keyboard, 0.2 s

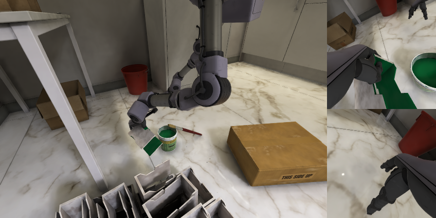R -25 668 1093, 0 100 0, -81 0 58, 96, tips 15 -12 123, 26 105 124, 5 106 125, -16 106 122, -40 102 103. L -138 547 624, 19 98 5, 56 -7 -82, 4, tips 23 -68 104, 24 -87 125, 5 -87 125, -15 -91 122, -38 -95 107. Base. Camera 741, -3 55 84, 100 6 0

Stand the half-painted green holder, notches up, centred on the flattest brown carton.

L> d26 r19 s9 i5 q1 l6 x3
